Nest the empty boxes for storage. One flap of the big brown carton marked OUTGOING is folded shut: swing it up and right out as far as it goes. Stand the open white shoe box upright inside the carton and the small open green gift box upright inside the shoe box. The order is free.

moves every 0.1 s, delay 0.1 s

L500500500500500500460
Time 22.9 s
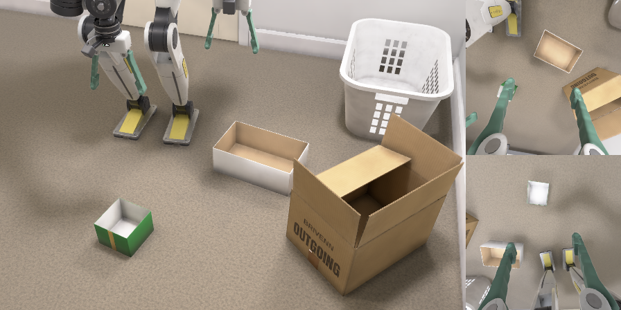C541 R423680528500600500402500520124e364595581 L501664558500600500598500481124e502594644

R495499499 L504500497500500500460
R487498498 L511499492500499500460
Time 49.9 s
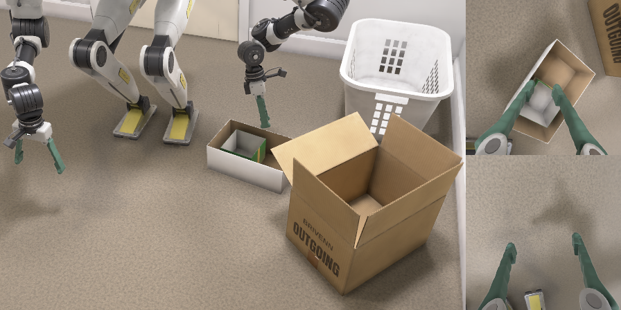C541 R351748525488599502403488519124e338675608 L532752586522596480494481402040e567635564

L518505503498517497500e500501512
L517508504498517497500e500502514
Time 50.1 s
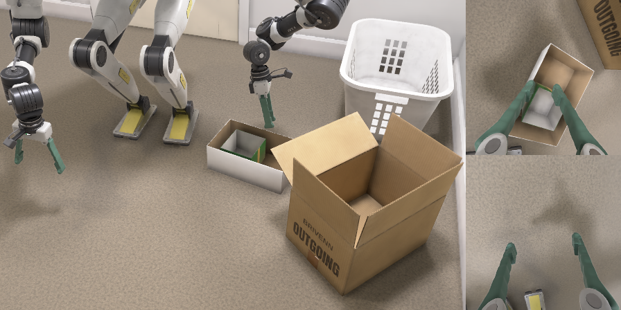C541 R351748525488599502403488519124e338675608 L536753586521595476480480404040e567635567

L515510503498517496500e498505512
L513512502498516495500
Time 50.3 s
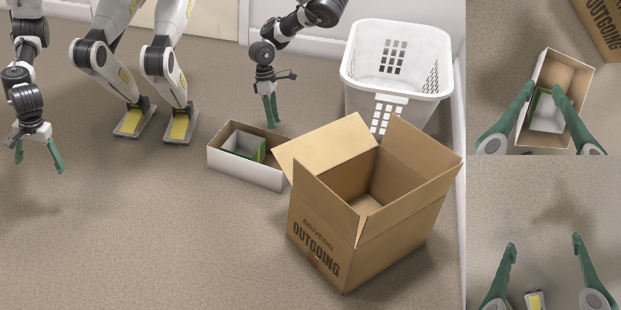C541 R351748525488599502403488519124e338675608 L540755587520594472467479408040e568635569

L508513502499514495500e494509510
L504512501499511496500e496506512
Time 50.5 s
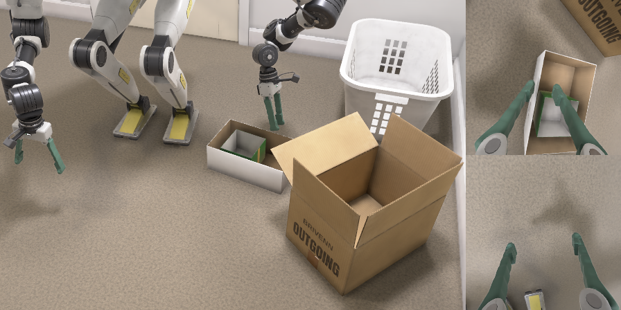C541 R351748525488599502403488519124e338675608 L542758587520593468455480413040e567637571

L502507501
L500502500500501499500
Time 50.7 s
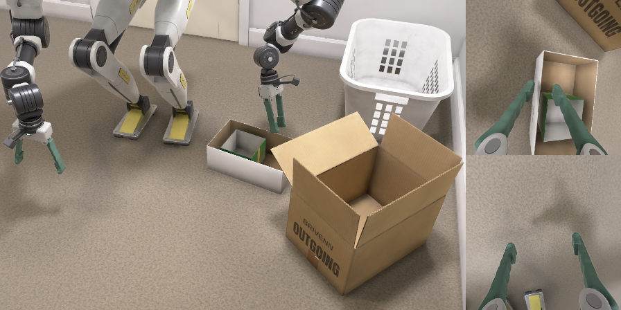C541 R352748525488599502403488519124e338675608 L543760588520592466448480417040e566638574

hold
hold
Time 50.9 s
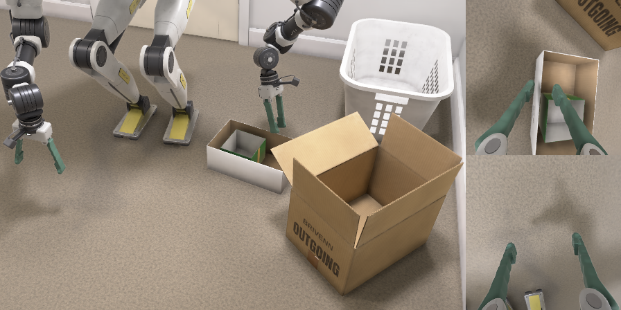C541 R351748525488599502403488519124e338675608 L543760588520592466448481417040e565639575

L501506500
L501514500
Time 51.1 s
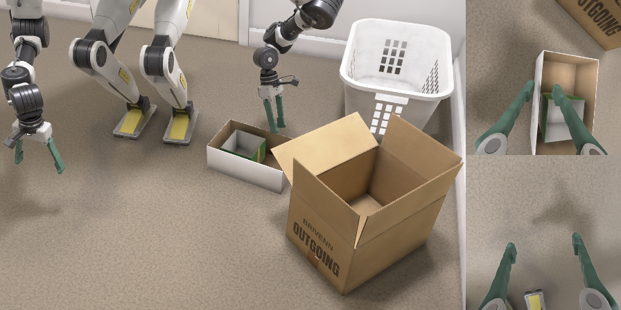C541 R351748525488599502403488519124e338675608 L543761588520592466448481417040e565639575

L500522500
L499527501500500500460
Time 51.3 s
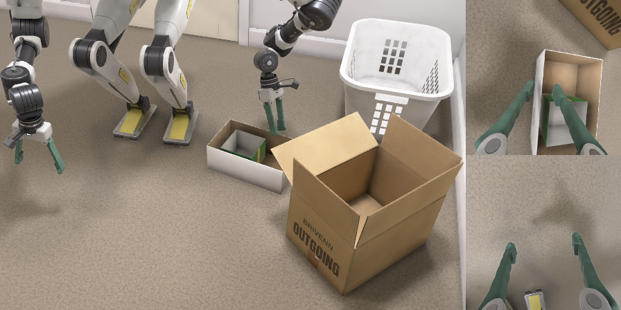C541 R351748525488599502403488519124e338675608 L543764587520592466448480417040e564640575

L499524501
L500517500
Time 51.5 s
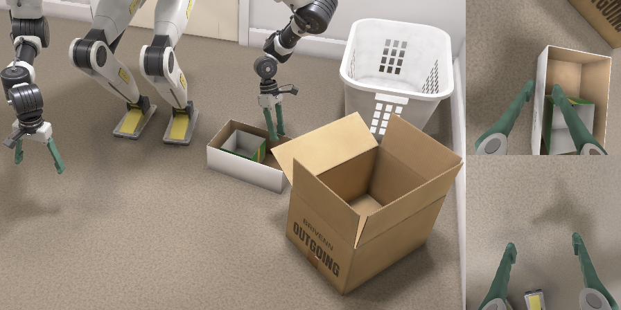C541 R351748525488599502403488519124e338675608 L543771588520592465448480417040e562643576

L501508500501500500500
hold
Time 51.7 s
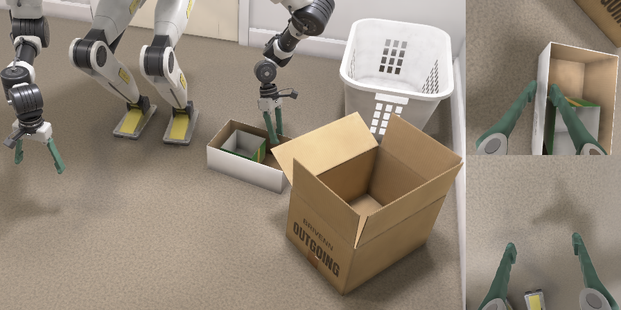C541 R351748525488599502403488519124e338675608 L543774588520592466448480417022e560645577

L500500500
hold
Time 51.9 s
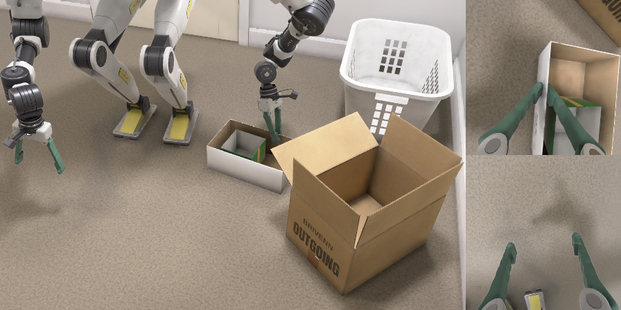C541 R351748525488599502403488519124e338675608 L543774588520592466448481417002e560645577

hold
hold
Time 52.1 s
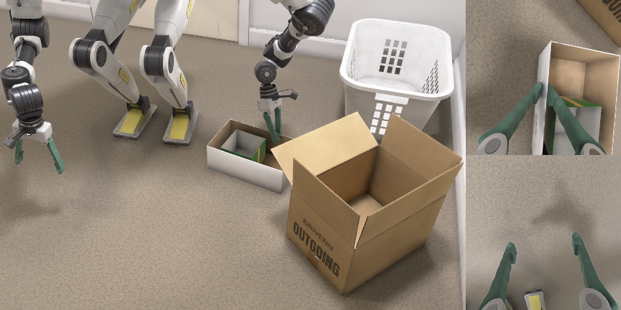C541 R351748525488599502403488519124e338675608 L543774588520592466448481417001e560645577

hold
L500498500
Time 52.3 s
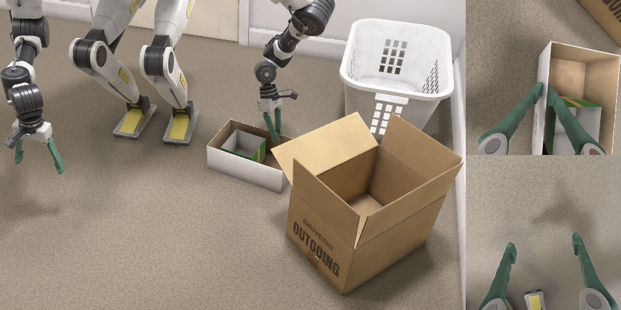C541 R351748525488599502403488519124e338675608 L543774588520592466448481417001e560645577

L500491500
L500481500
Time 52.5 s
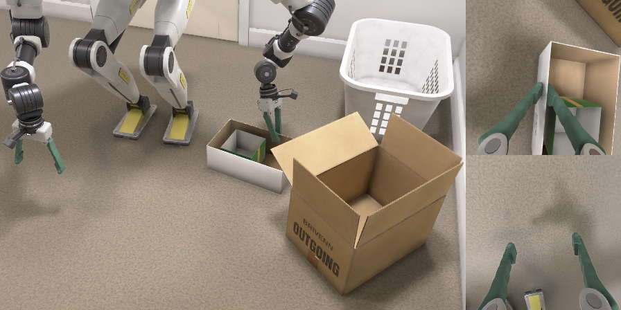C541 R351748525488599502403488519124e338675608 L543773588520592466448481417001e560645577

L501467500501501501500e516481490
L504454499503502502500e524469485
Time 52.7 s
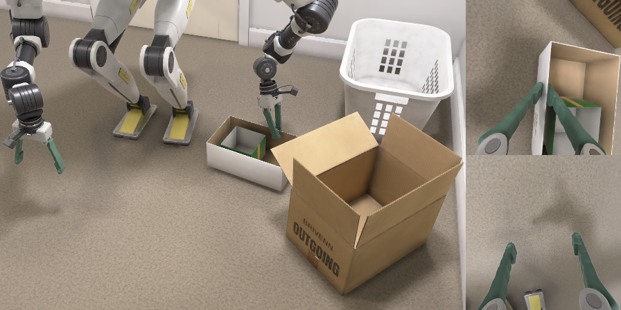C541 R351748525488599502403488519124e338675608 L543768588521592467448482417001e562643576

L508448497505504503500e529457484
L511447498506507504500e530449484
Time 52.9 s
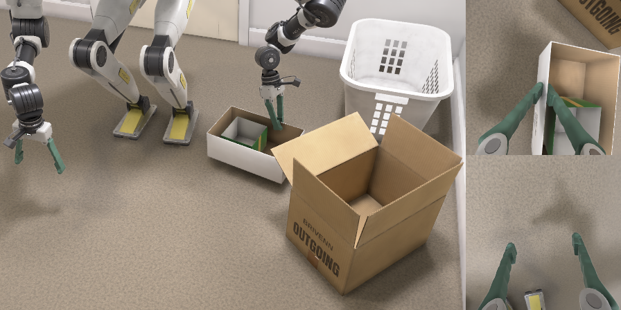C541 R351748525488599502403488519124e338675608 L544757587519594470446485417001e567636572

L512447500504506505500
L511447501503503505500
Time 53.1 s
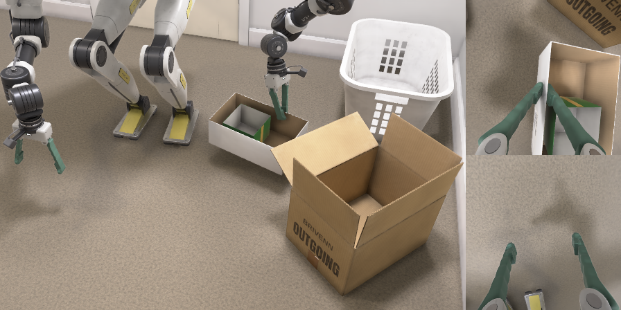C541 R351748525488599502403488519124e338675608 L547745587515595474442487419001e574625569

L511447503502500505500
L512447504501499506500
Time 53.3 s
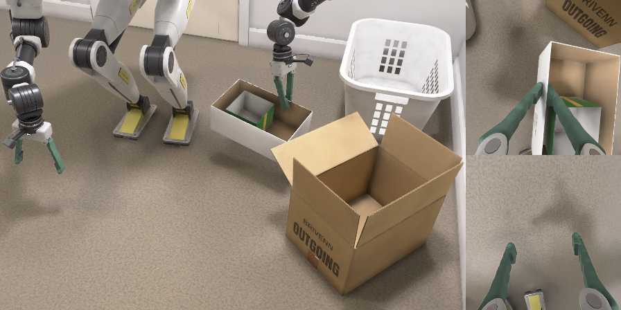C541 R351748525488599502403488519124e338675608 L549733587512596476442488420001e579613567

L512447504501499506500
L512448504501499505500
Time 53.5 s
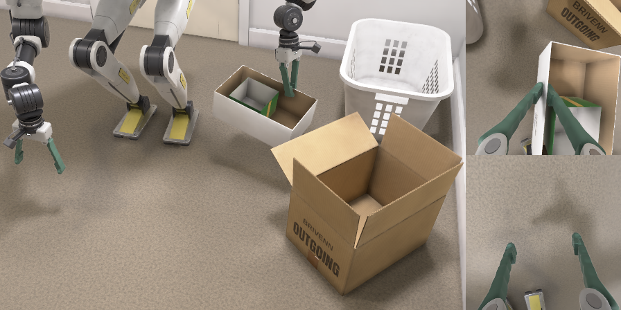C541 R351748525488599502403488519124e338675608 L552721588508597478443486419001e583600566

L512449503501499505500
L513452502501498505500
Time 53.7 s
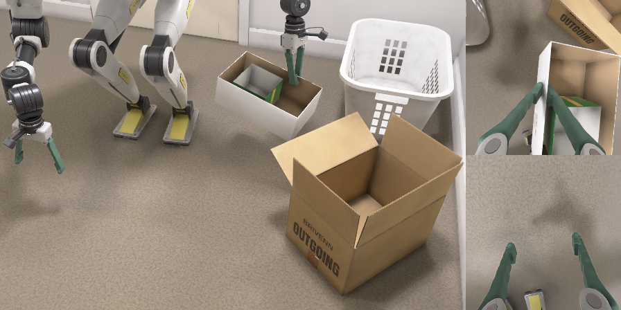C541 R351748525488599502403488519124e338675608 L555710589505598479444486418001e585586565

L510463501500498504500
L507477500500498502500
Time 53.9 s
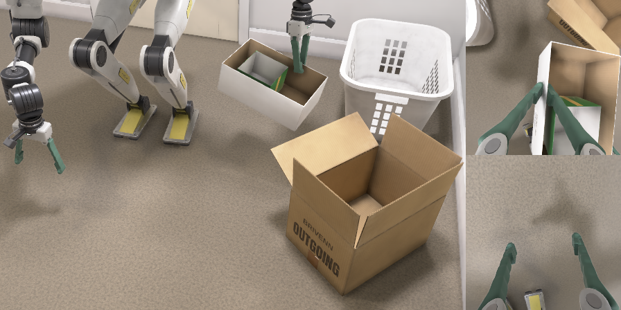C541 R351748525488599502403488519124e338675608 L557699589503598480446485417001e585573564

L504490500
L501497500
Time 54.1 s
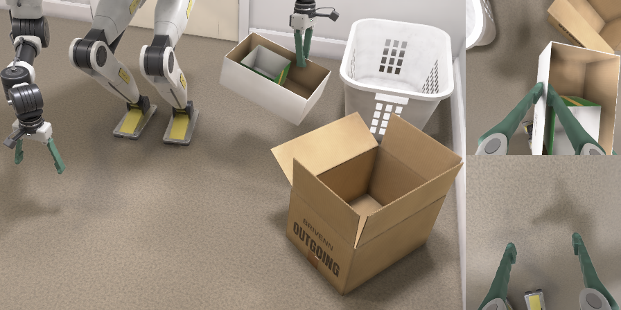C541 R351748525488599502403488519124e338675608 L559696589503598480447484416001e584566563

hold
L500500500500500501500
hold
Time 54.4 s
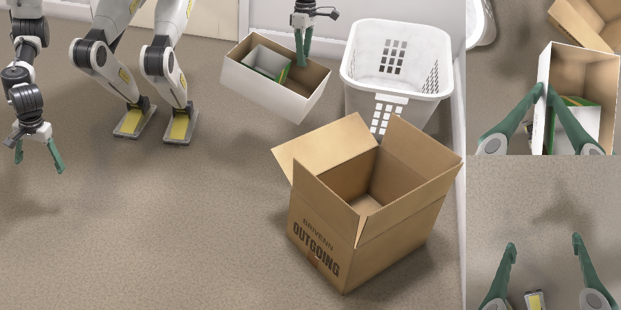C541 R351748525488599502403488519124e338675608 L559695589503598480447484416001e584566562

hold
L505492499498499501500
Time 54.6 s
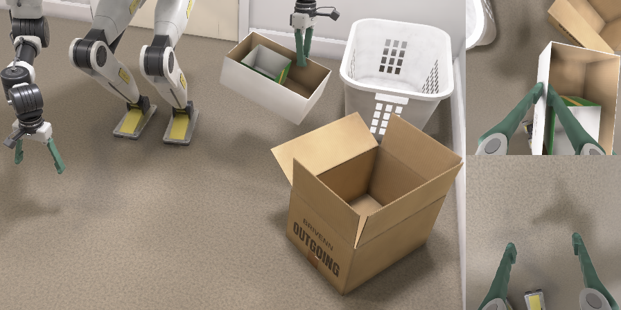C541 R351748525488599502403488519124e338675608 L559696589502598480448484416001e584565562

L511484497497497500500
L520478494496493498500
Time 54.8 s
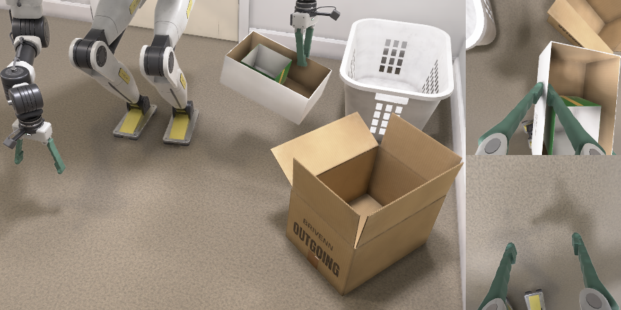C541 R351748525488599502403488519124e338675608 L560694589502598479448483416001e584564562

L526477489495489496500
L528487485496486494500
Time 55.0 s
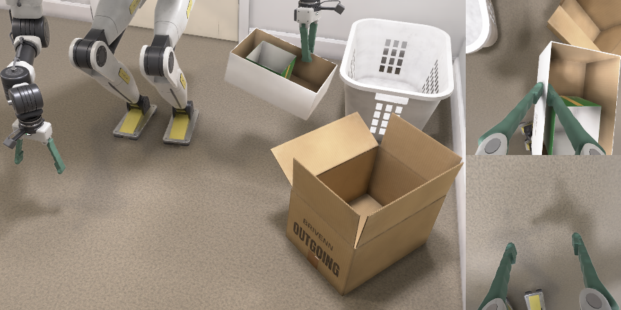C541 R351748525488599502403488519124e338675608 L564690588505597477452482414001e583560562

L526500482497485493500
L523508480497484493500
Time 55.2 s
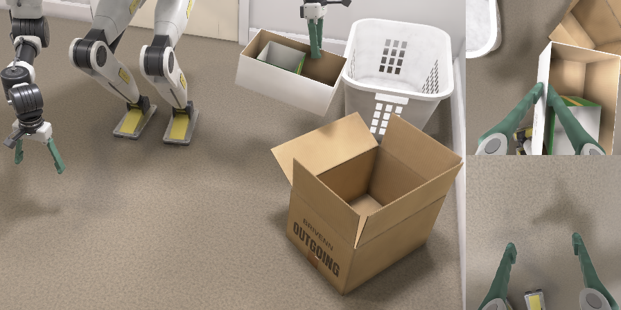C541 R351748525488599502403488519124e338675608 L570686584512596475461481410001e582557561

L521510479497483494500
L518510475497482496500
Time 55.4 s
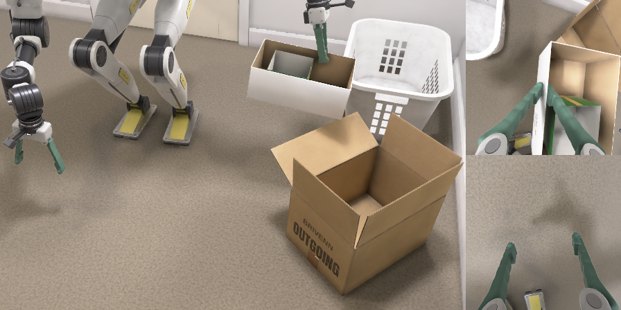C541 R351748525488599502403488519124e338675608 L575688580520595474471481406001e582556561

L516509470496482498500
L513508466496482500500
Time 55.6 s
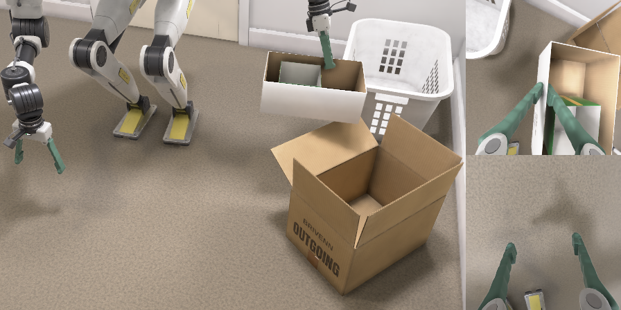C541 R351748525488599502403488519124e338675608 L579690574528593476484480403001e582556561

L512507463496483501500
L510506459495483502500
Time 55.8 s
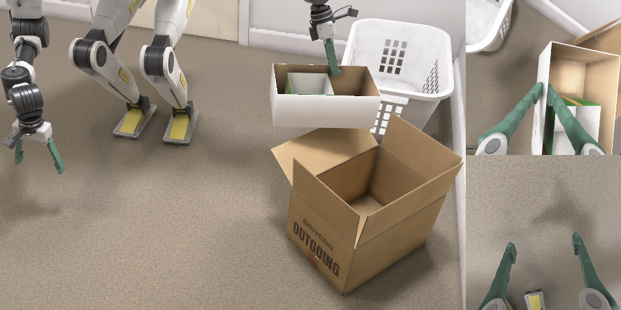C541 R351748525488599502403488519124e338675608 L582693567532592477497476403001e581553560

L509506456495482503500e496488500
L509507456496483503500e497494498
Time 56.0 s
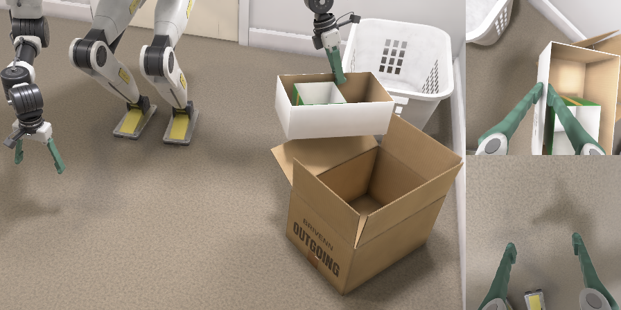C541 R351748525488599502403488519124e338675608 L585694558534591478510473404001e580550559

L510507456497484503500e499501497
L511509456498486501500
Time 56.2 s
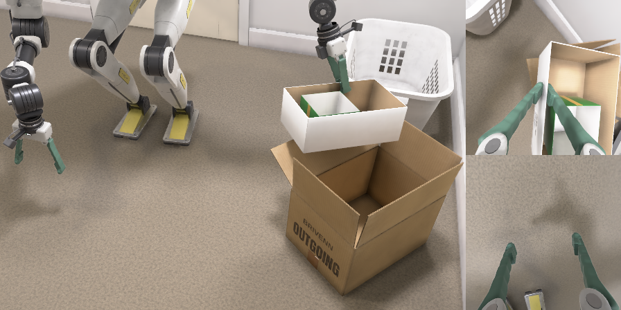C541 R351748525488599502403488519124e338675608 L587696548535591479523470407001e579549558

L512511456499488499500
L513513457501489498500
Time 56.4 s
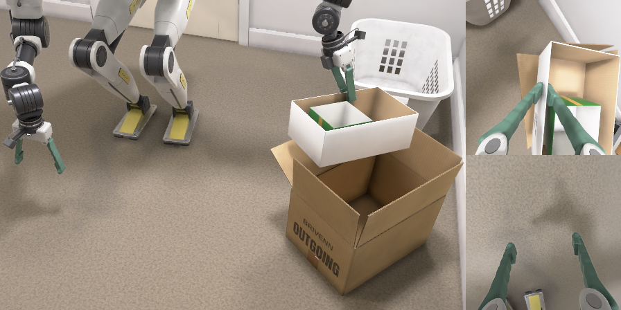C541 R352748525488599502403488519124e338675608 L589698538536591482533469411001e580551558

L514516458502491496500
L514520460505493497500
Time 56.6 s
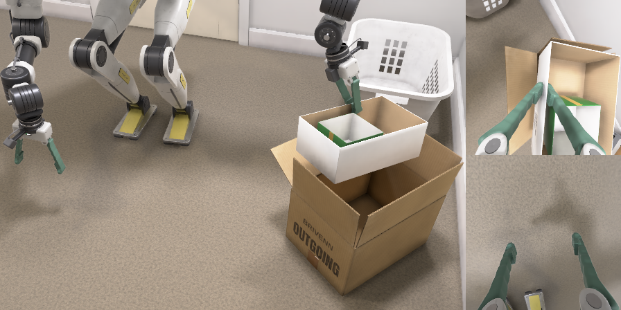C541 R351748525488599502403488519124e338675608 L592701528539591486540470414001e581557557

L513527464508495501500
L509532473511497505500
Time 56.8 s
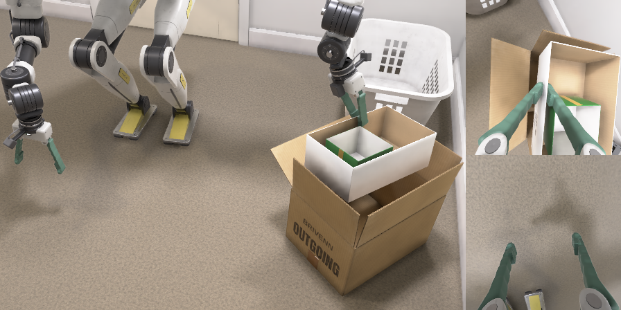C541 R351748525488599502403488519124e338675608 L595705519542591492544472415001e583568556

L505533484513499508500
L502533493512500508500
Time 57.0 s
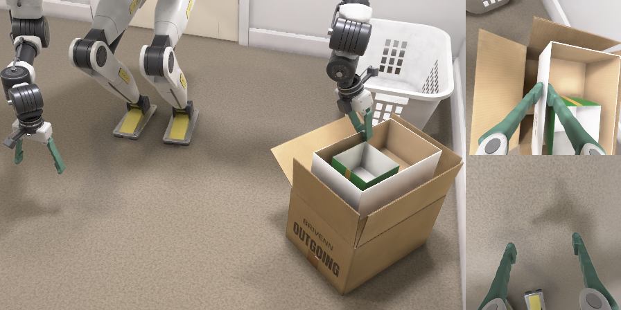C541 R351748525488599502403488519124e338675608 L597712512538593501548482414001e583582555

L500534497508500507500
L500539498505500504500
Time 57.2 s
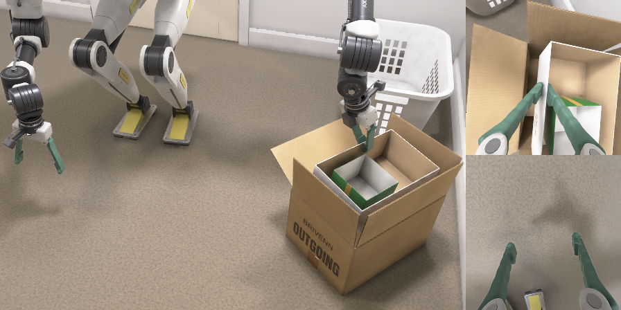C541 R351748525488599502403488519124e338675608 L598720511531594511549494413001e581594553

L502546497
L502552497
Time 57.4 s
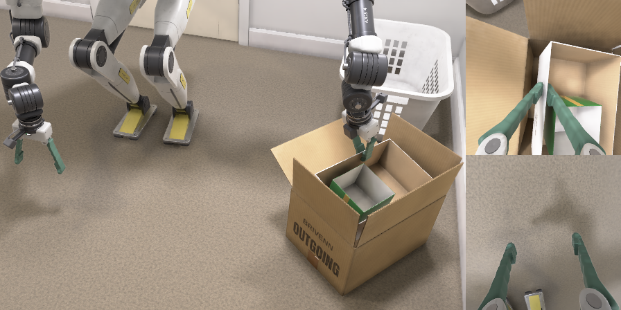C541 R351748525488599502403488519124e338675608 L597728510527595516549500413001e578605551

L503554497e479541489
L503550497
